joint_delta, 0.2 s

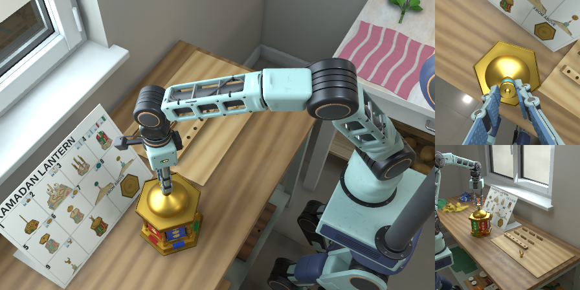R joints -54 31 -29 83 16 70 152, 479 299 259, 0 0 -100, 77 -64 0, 28. Torso joints 344. Base. Camera 70 757 1242, 29 -51 -81, -87 -50 1

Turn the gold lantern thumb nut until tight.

R489506480497513503590472 B500500500
